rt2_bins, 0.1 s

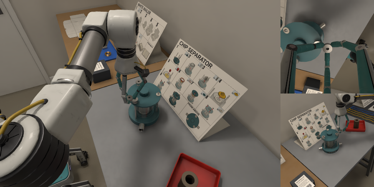R 568 -221 207, -1 0 -100, -99 15 1, 22, tips 0 -16 198, 15 9 199, -16 9 199. Base. Camera 421 -658 705, 28 64 -72, 91 -41 -1

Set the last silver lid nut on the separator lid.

0 147 130 129 128 128 142 245 128 128 128 128 128 128 128 128 128 128 128 128
